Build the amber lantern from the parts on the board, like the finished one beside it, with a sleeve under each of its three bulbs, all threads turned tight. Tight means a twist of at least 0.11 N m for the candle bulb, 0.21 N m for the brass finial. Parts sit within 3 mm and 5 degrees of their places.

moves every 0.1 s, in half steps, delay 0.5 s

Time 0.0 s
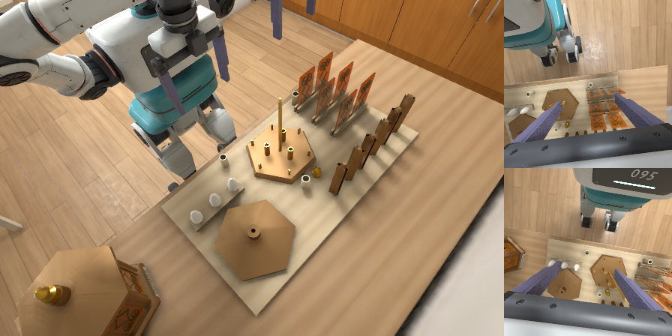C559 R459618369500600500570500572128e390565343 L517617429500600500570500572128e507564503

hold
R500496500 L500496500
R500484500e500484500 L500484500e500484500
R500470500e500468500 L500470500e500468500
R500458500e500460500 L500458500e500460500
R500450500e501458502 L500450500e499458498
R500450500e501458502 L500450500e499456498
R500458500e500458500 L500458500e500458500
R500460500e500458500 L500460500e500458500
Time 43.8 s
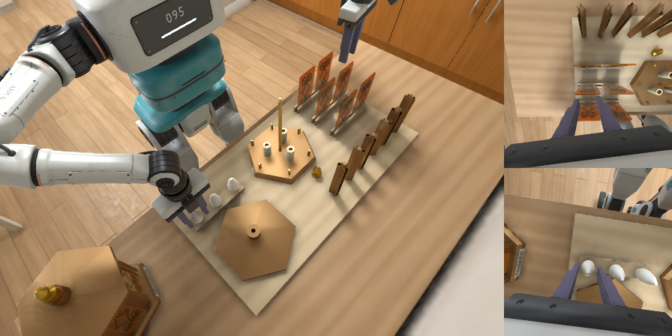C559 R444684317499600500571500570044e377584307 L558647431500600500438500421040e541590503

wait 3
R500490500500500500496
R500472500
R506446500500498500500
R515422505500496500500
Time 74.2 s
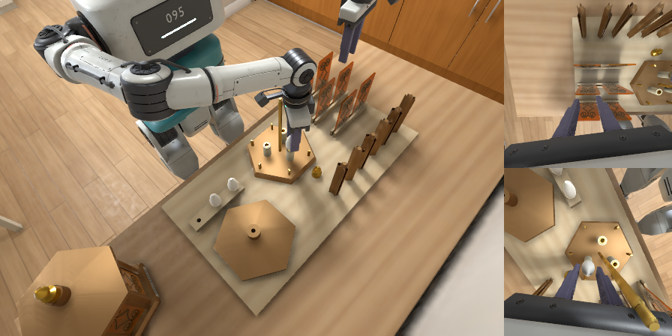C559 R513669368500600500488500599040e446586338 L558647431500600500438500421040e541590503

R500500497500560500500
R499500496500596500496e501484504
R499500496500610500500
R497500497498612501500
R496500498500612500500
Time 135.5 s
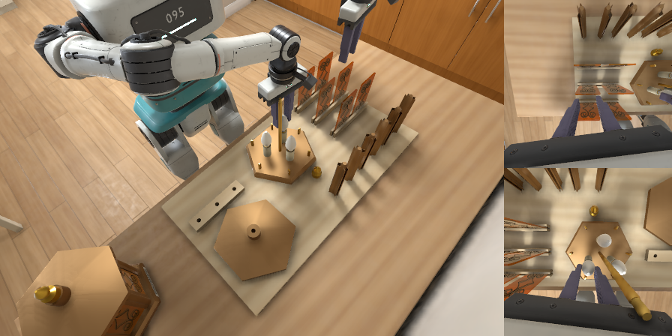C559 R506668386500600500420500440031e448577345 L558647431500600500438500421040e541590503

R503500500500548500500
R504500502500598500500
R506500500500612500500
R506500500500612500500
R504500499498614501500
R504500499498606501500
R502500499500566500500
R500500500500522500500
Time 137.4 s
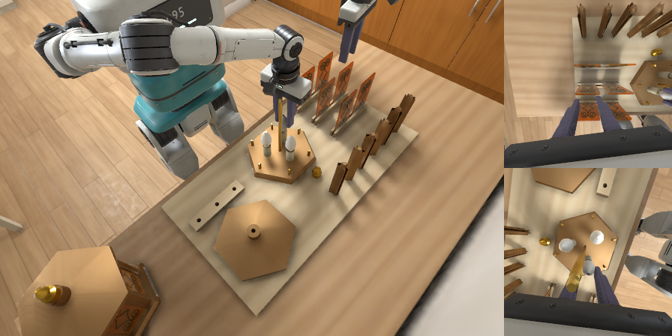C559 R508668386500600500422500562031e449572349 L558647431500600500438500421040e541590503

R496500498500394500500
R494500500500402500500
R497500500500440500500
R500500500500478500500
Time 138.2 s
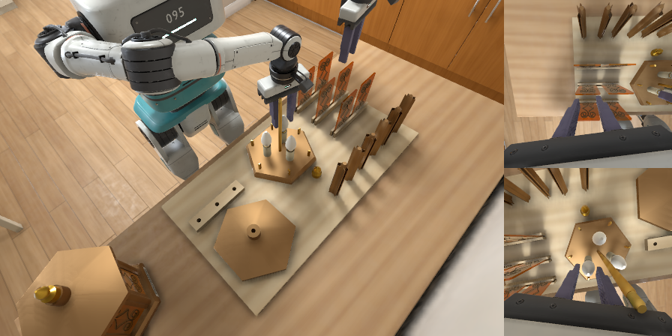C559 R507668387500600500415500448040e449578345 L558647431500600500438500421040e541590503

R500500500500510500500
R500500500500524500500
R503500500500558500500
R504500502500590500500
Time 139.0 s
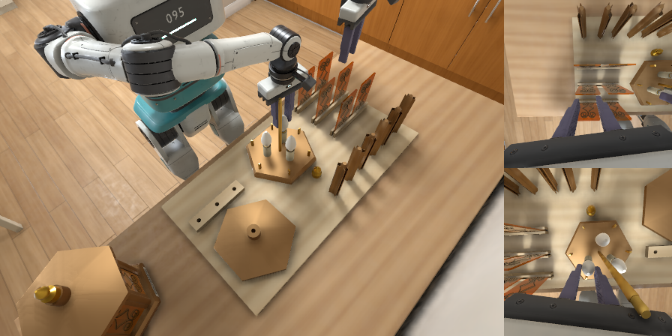C559 R507668387500600500415500448031e449578345 L558647431500600500438500421040e541590503

R502500499498562501500
R500500500500520500500
R500500500
R500500500500500500500
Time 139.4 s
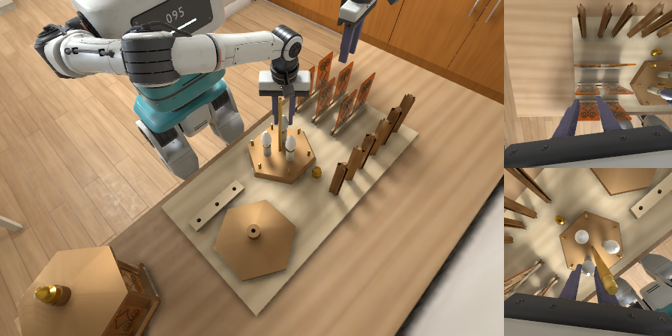C559 R508668387500600500402500520031e449575347 L558647431500600500438500421040e541590503

R500500500500500500510
R500500500500500500509
R500500500500498500500
R500500500500490500500
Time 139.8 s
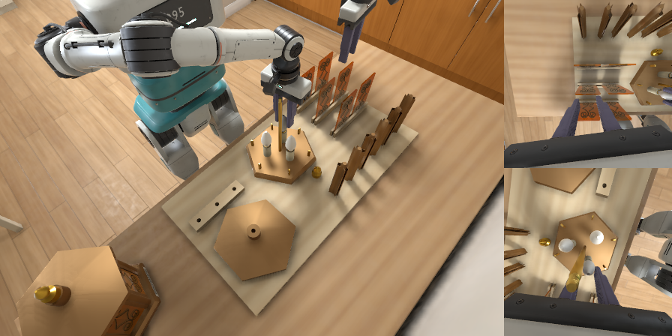C559 R508668386500600500422500563031e449572349 L558647431500600500438500421040e541590503

R498500501500476500500
R498500501500442500500
R496500501500410500500
R494500500500396500500
R494500500500394500500
R496502501500394500500
R497500500500400500500
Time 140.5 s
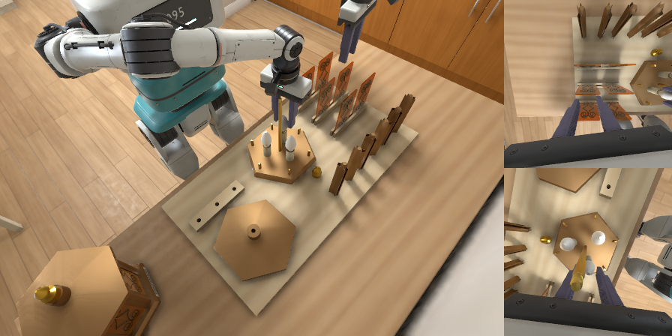C559 R508668387500600500417500556040e449573349 L558647431500600500438500421040e541590503

R499500498500438500500
R499500498
R499500498500498500500
hold
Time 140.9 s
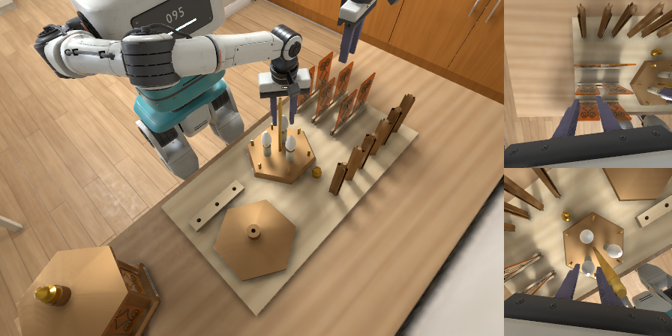C559 R507668387500600500401500484040e449576346 L558647431500600500438500421040e541590503

R500500500500500500488
hold
hold
hold
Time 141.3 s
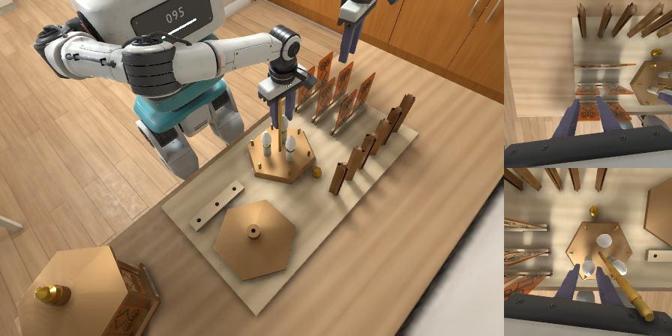C559 R506668387500600500420500440040e449578344 L558647431500600500438500421040e541590503

hold
hold
R500500500500508500496
R503500500500548500500
R504500502500592500500e503482513
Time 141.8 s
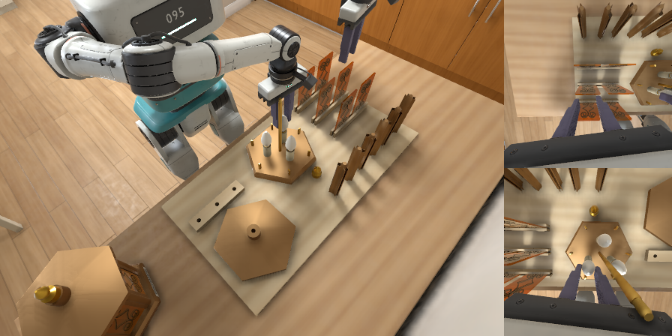C559 R506668386500600500420500440031e449578344 L558647431500600500438500421040e541590503

R506500500500610500500
R506500500500612500500
R504500499500614500500
R504500499500606500500
R503500497500564500500
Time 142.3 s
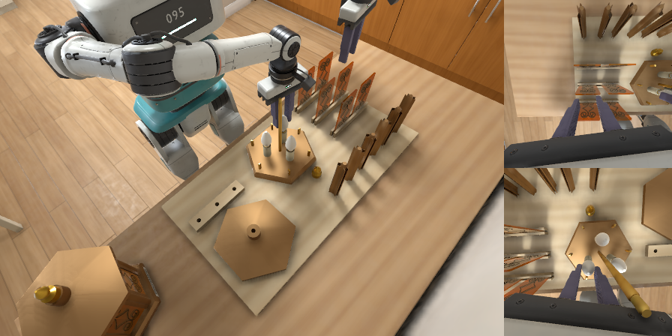C559 R507668387500600500411500454031e449578345 L558647431500600500438500421040e541590503

R502500499500522500500
R500500500
hold
R500500500500500500510
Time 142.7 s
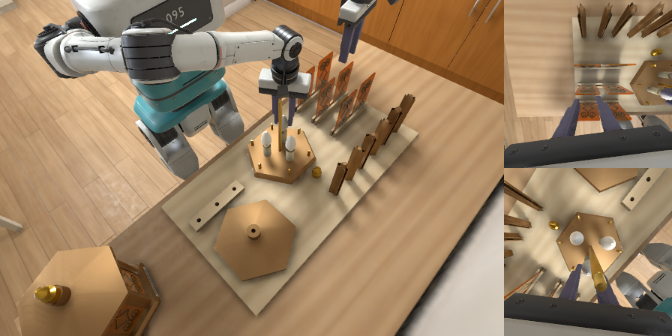C559 R508668387500600500407500537031e449574348 L558647431500600500438500421040e541590503

hold
hold
hold
R500500500500490500500
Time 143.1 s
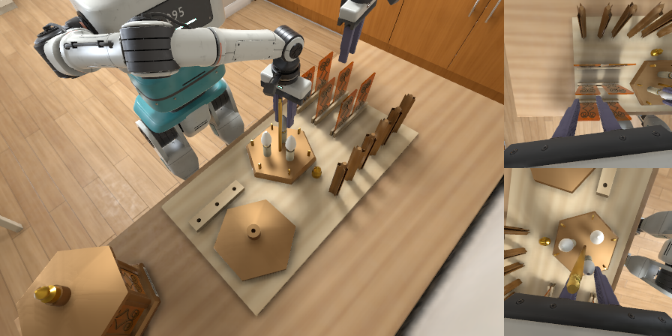C559 R508668386500600500422500562031e449572349 L558647431500600500438500421040e541590503

R497500500500450500500
R496500501500410500500
R494500502500392500500
R496500501499388498500
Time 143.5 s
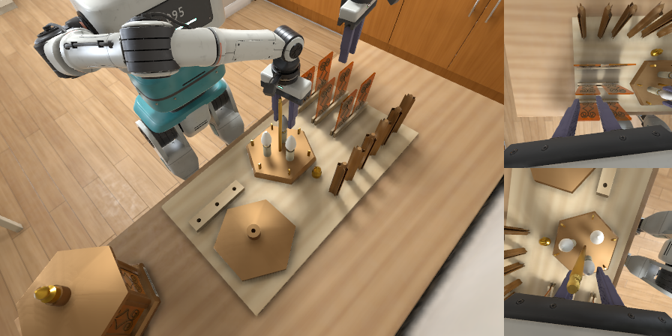C559 R508668386500600500422500562041e449572349 L558647431500600500438500421040e541590503

R496500498500386500500
R496500498500394500500
R497502500500436500500
R498500501500478500500
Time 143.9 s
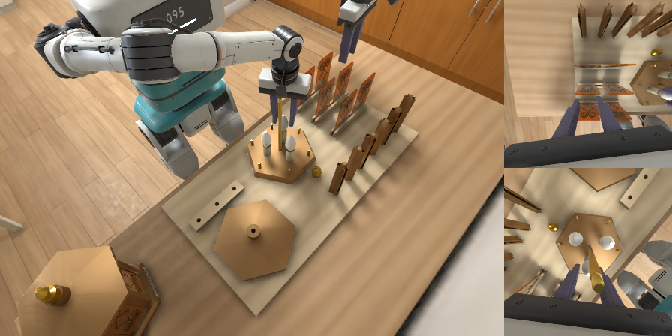C559 R508668387500600500402499520041e449574348 L558647431500600500438500421040e541590503

R500500500
hold
R500500497500502500487
hold
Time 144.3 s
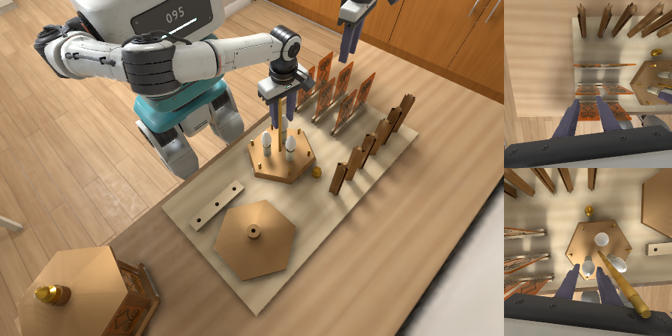C559 R507668386500600500417500444041e449578345 L558647431500600500438500421040e541590503

R500500500500502500500
R501500502500510500500
R501500502500524500500
R501500502500556500500
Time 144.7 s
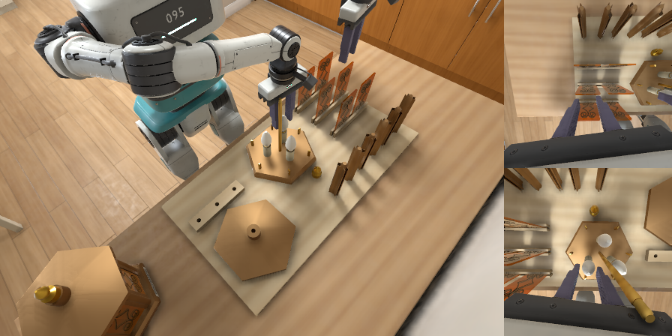C559 R506668387500600500420500440041e449578344 L558647431500600500438500421040e541590503

R504500502500588500500
R504500502500604500496
R506500500500606500500
R504500499500606500500
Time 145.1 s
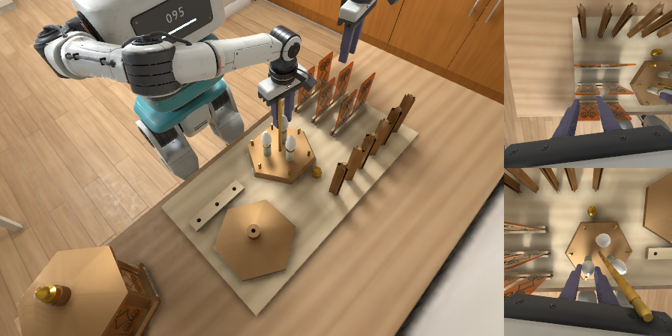C559 R507668386500600500416500445031e449578344 L558647431500600500438500421040e541590503

R504500499500600500500
R503500500500562500500
hold
hold
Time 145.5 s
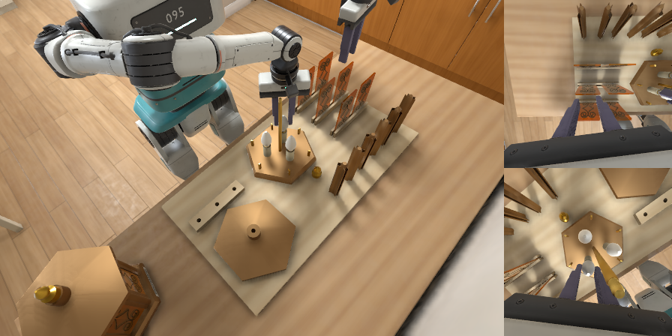C559 R507668387500600500400500509031e449576346 L558647431500600500438500421040e541590503

hold
R500500500
R500500500500500500510
R500500500500500500509
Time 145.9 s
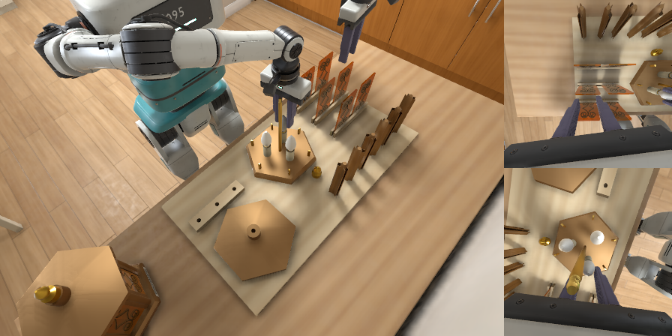C559 R508668386500600500422500562031e449573349 L558647431500600500438500421040e541590503

R500500500500498500500
R500500500500490500500
R498500501500476500500
R498500501500442500500
R496500501500410500500
R496500501500398500500
R494500500500394500500
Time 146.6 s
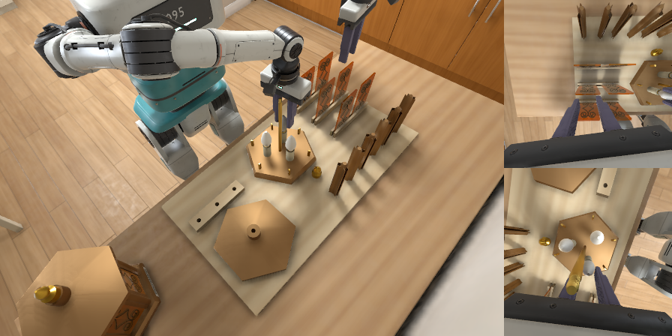C559 R508668386500600500421500561040e449573349 L558647431500600500438500421040e541590503

R496500498500394500500
R496500498500402500500
R497500500500440500500
R499500498500480500500
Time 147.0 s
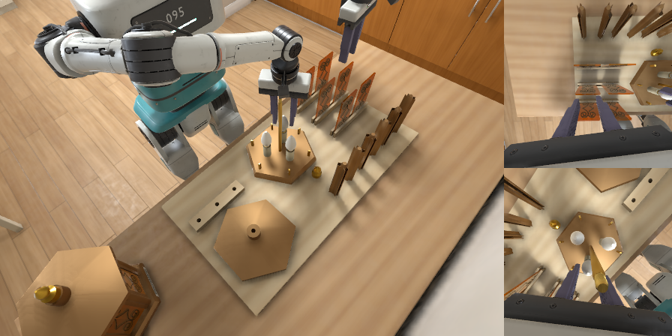C559 R507668387500600500401500514040e449575347 L558647431500600500438500421040e541590503

hold
hold
R501500502500500500488
hold
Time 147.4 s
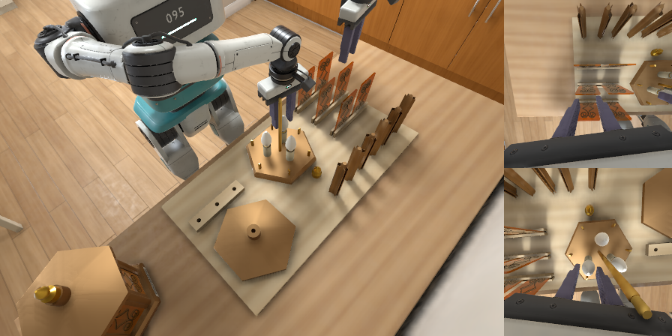C559 R506668387499600500418500443040e449579344 L558647431500600500438500421040e541590503

R500500500
hold
R500500500500508500500
R503502500500548500500
R504502502500592500496e503482513
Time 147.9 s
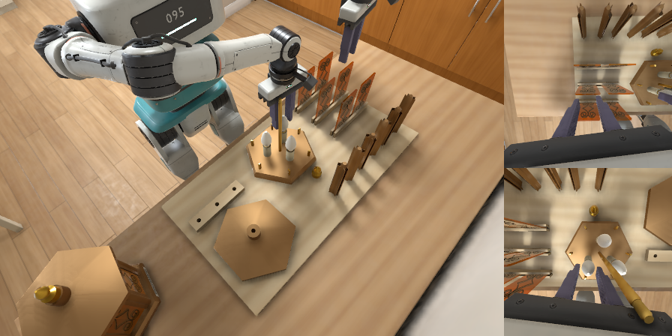C559 R507668386500600500420500440040e449579344 L558647431500600500438500421040e541590503

R506502500499610498500
R506502500500612500500
R504502499500614500500
R504502499500606500500
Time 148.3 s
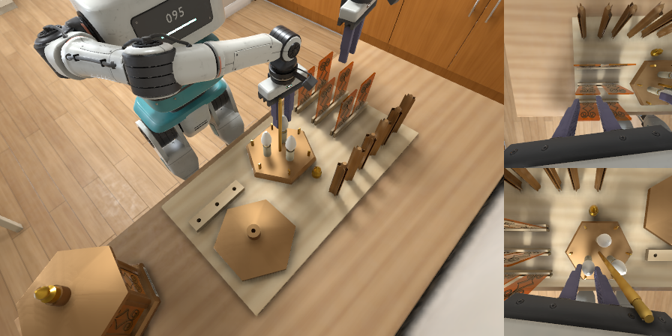C559 R506668386499600500418500442031e449579344 L558647431500600500438500421040e541590503

R502500499498566501500
hold
R500500500500502500500
hold
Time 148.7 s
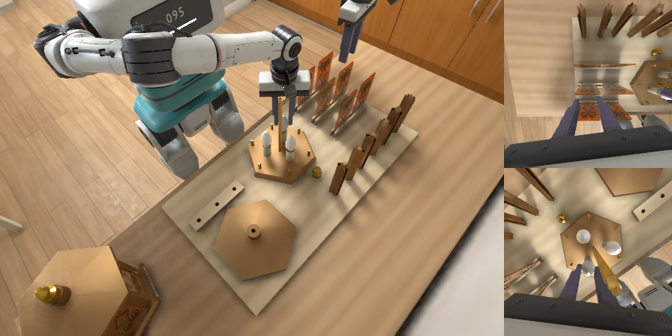C559 R508668387500600500401500515031e449575347 L558647431500600500438500421040e541590503

R500500500500500500510
R500500500500500500509
hold
hold
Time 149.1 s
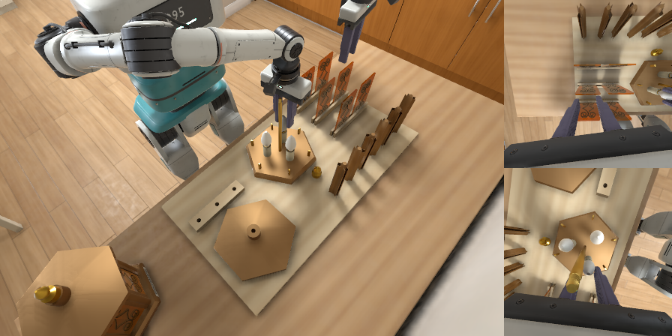C559 R508668386500600500422500562031e450572349 L558647431500600500438500421040e541590503

R500500500500492500500
R498500501500452500500
R496500501500408500500
R494502502500390500500
R494500500500388500500
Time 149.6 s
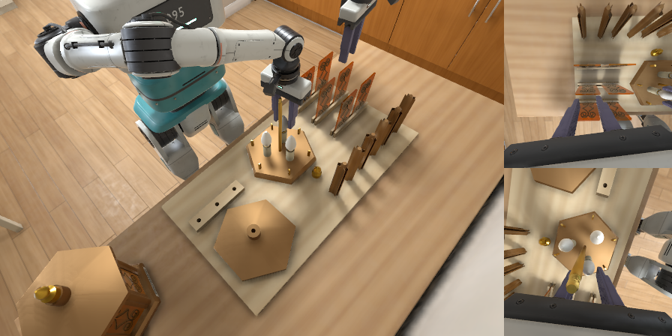C559 R508668386500600500422500562040e450573349 L558647431500600500438500421040e541590503

R496500498500388500500
R496500498500394500500
R497500500500434500500
R500500500500478500500
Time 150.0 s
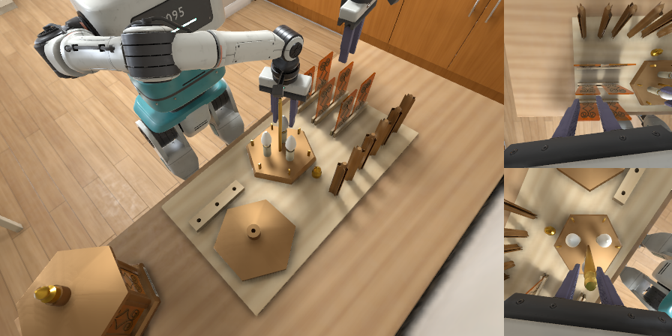C559 R508668387500600500405500530040e449574348 L558647431500600500438500421040e541590503

hold
hold
R500500500500500500488
hold
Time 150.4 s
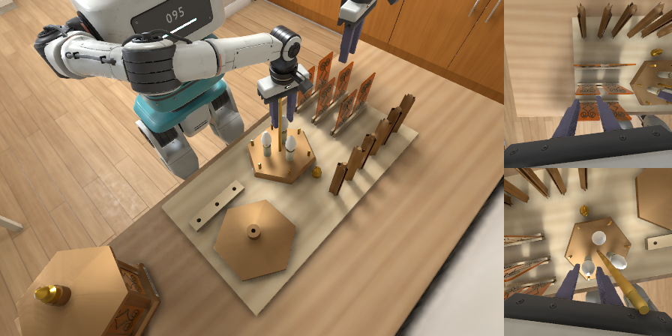C559 R507668387500600500414499448040e449578345 L558647431500600500438500421040e541590503

hold
hold
R500500500500510500500
R503500500500550500500
R504500502500590500496
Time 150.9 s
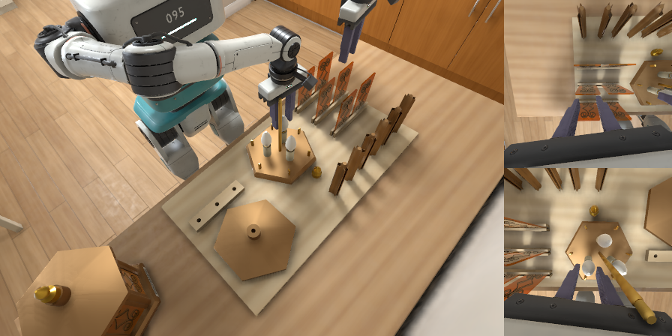C559 R507668387500600500420499440040e449579345 L558647431500600500438500421040e541590503

R506500500500610500500
R506500500500614500500
R504500499499614498500
R503500497500606500500
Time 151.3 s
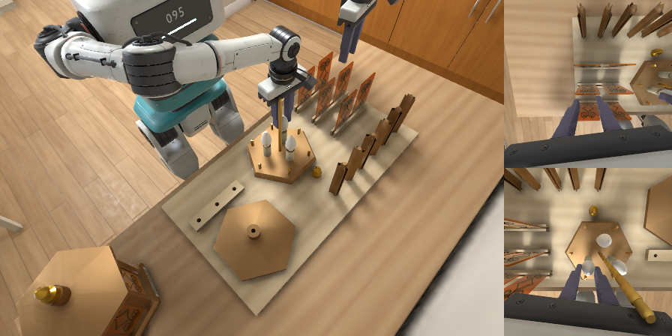C559 R506668387500600500418500442031e449578345 L558647431500600500438500421040e541590503

R502500499500564500500
R500500500500522500500
hold
hold
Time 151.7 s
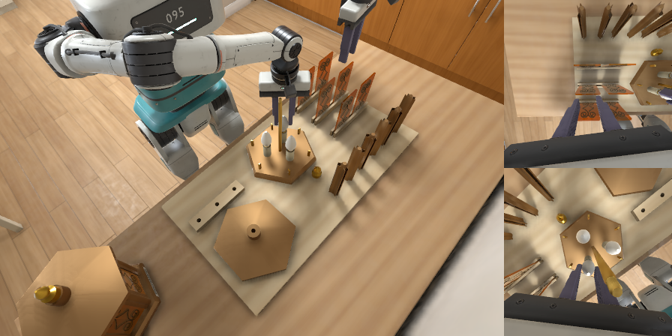C559 R508668387500600500401500516031e449576347 L558647431500600500438500421040e541590503

R500500500498498501510
R500500500500498500509
R500500500500500500500
hold
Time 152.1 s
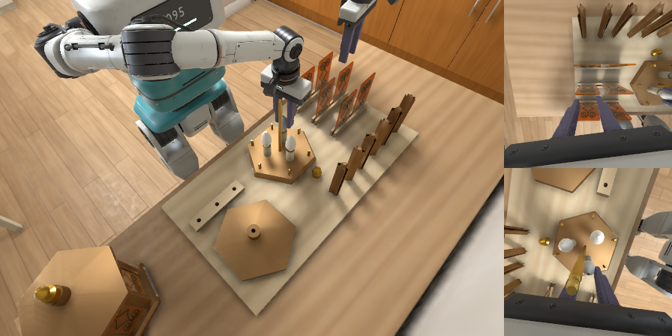C559 R508669386500600500422500562031e449573348 L558647431500600500438500421040e541590503

R500500500500492500500
R498500501500452500500
R496500501500408500500
R494500500500390500500
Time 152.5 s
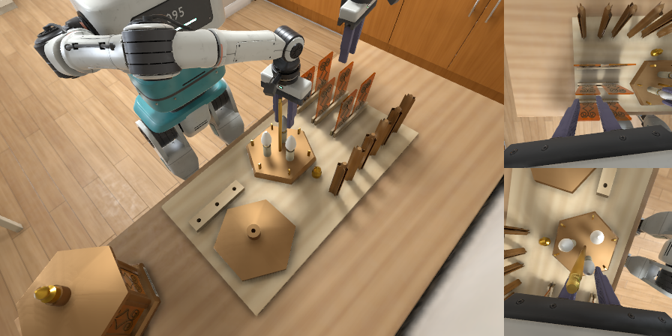C559 R508669386500600500421500562041e450573349 L558647431500600500438500421040e541590503

R494500500500388500500
R496500501500386500500
R497500500500394500500
R499500498500436500500
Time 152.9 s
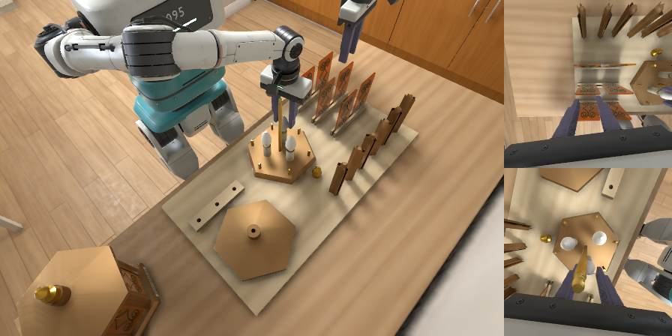C559 R508668387500600500413500549040e450574348 L558647431500600500438500421040e541590503

R499500498500478500500
hold
hold
R500500500500502500488
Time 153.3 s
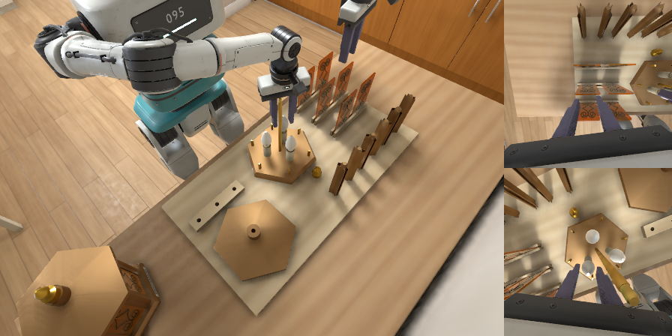C559 R507668387500600500406499466040e449578345 L558647431500600500438500421040e541590503

hold
hold
hold
hold
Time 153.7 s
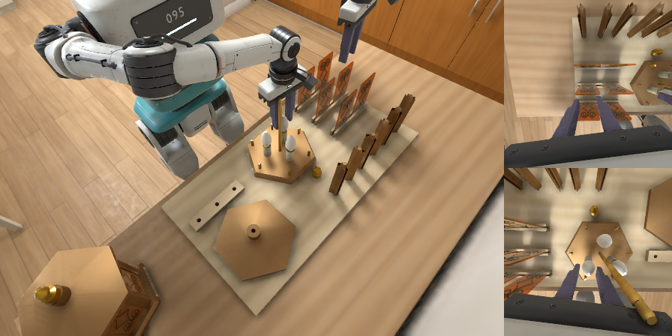C559 R507668387500600500420500440040e449579344 L558647431500600500438500421040e541590503

hold
R500500500500508500500
R501500502500548500496
R504500502500590500500e503482513
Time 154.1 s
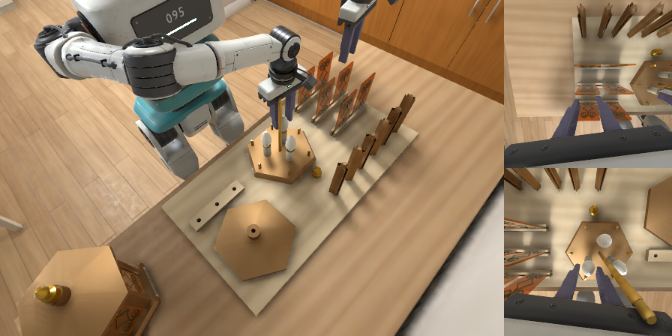C559 R507668387500600500420500441040e449579344 L558647431500600500438500421040e541590503

R506500500500608500500
R506500500500612500500
R504500499500614500500
R504500499500606500500
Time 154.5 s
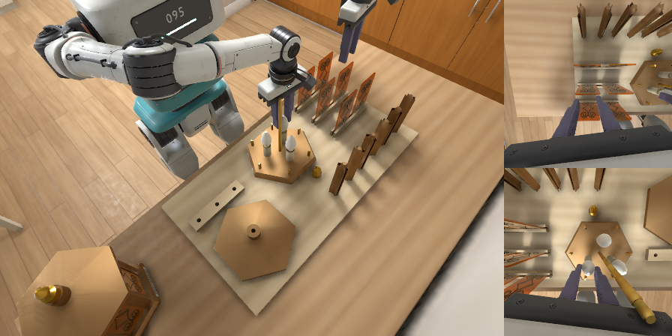C559 R506668386500600500418500443031e449579344 L558647431500600500438500421040e541590503

R502500499500566500500
hold
R500500500
hold
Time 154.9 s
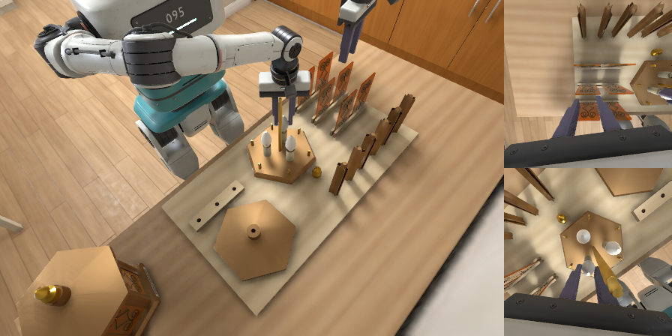C559 R508669387500600500401500515031e449575347 L558647431500600500438500421040e541590503

R500500500500500500510
R500500500500500500509
hold
hold
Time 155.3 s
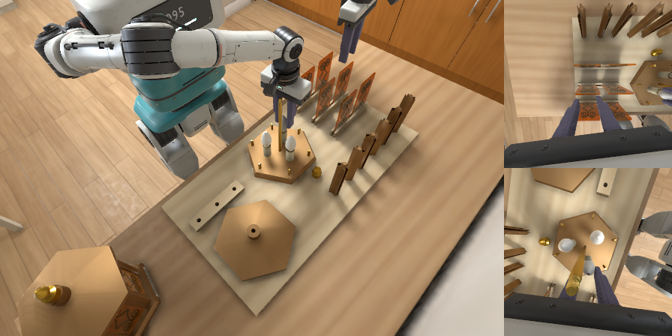C559 R508669386500600500422500562031e449573349 L558647431500600500438500421040e541590503

R500500500500492500500
R498500501500452500500
R496500501500408500500
R494500502500390500500
R494500500500388500500
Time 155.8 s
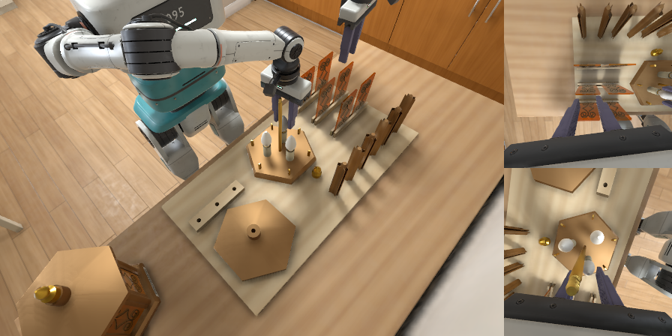C559 R508669386500600500422500562040e450573349 L558647431500600500438500421040e541590503

R496500498500388500500
R496500498500394500500
R497502500500434500500
hold
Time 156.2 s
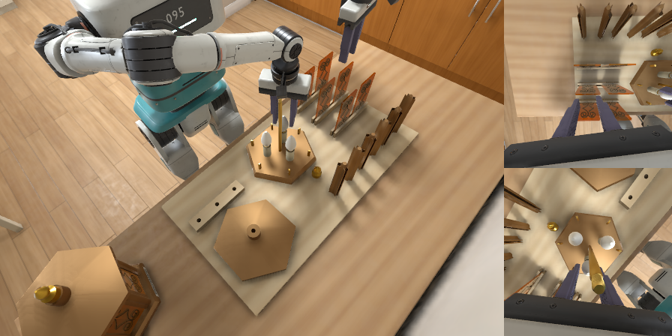C559 R507669387500600500402500519040e449575347 L558647431500600500438500421040e541590503

hold
R500500500500500500500
hold
hold
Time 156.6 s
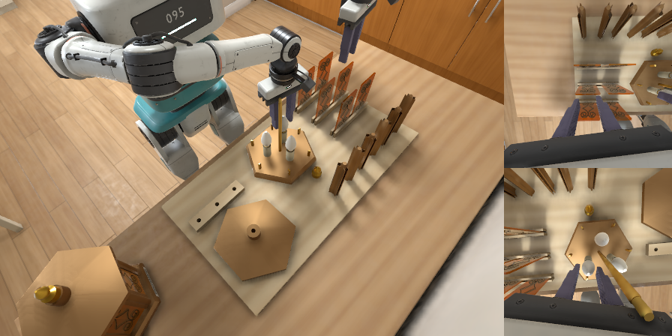C559 R507669387499600500418499443040e449579345 L558647431500600500438500421040e541590503

R500500500500500500488
hold
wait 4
R500500500500508500500
R503500500500550500496
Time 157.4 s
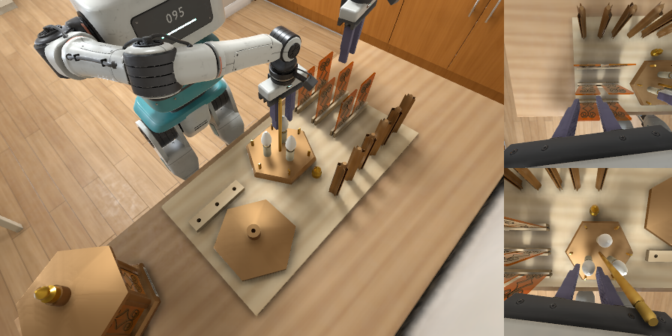C559 R506669387499600500420500440040e449579344 L558647431500600500438500421040e541590503

R504500502500592500500
R506500500499610498500
R506500500499612498500
R504500499500614500500
